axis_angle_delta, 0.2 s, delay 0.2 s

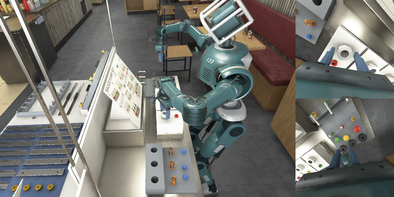R 363 -319 262, 0 0 -100, -34 -94 0, 27. L 366 160 159, 0 0 -100, 39 -92 0, 60. Base. Camera 418 992 913, 4 -79 -61, -100 0 -6

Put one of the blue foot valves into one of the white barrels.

right position: 0.0 0.0 0.0
left position: -0.6 1.1 3.5; rotation: -0.85 0.28 0.45 0.1; gripper: 3.4
